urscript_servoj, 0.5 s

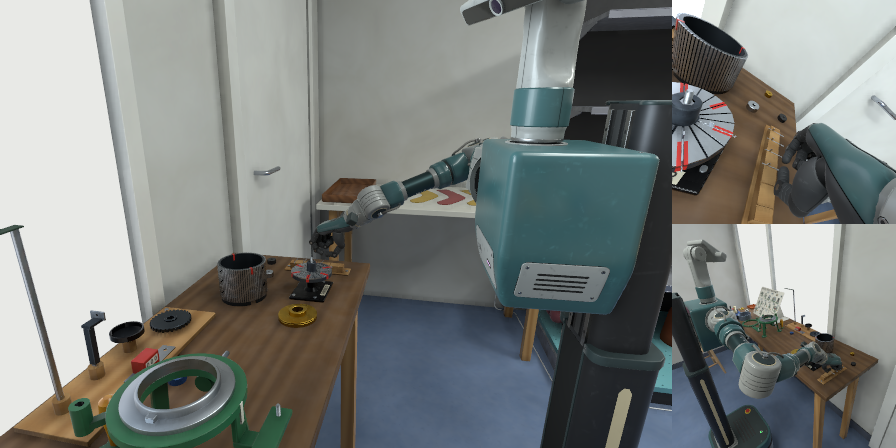R joints 99 99 -122 118 -147 36 -117, 451 -434 42, 19 -4 -98, 96 -22 19, 0, tips 17 37 106, 19 58 108, 6 43 74, -10 40 66, -22 39 59. Torso joints 643. Base. Camera 237 613 469, 16 -94 -29, -99 -17 0
servoj([1.7217, 1.7331, -2.1240, 2.0565, -2.5724, 0.6362, -2.0444])
rq_move(255)
set_thumb([0.017, 0.037, 0.106])
set_index([0.019, 0.058, 0.108])
set_middle([0.006, 0.043, 0.074])
set_ring([-0.010, 0.040, 0.066])
set_little([-0.022, 0.039, 0.059])
set_torso([0.643])
set_base([0.000, 0.000, 0.0000])

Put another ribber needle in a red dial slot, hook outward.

servoj([1.7147, 1.6770, -2.1715, 2.0449, -2.6678, 0.6349, -1.9215])
set_index([0.019, 0.057, 0.108])
set_middle([0.006, 0.043, 0.073])
set_little([-0.021, 0.040, 0.059])
set_base([0.000, 0.000, -0.0001])
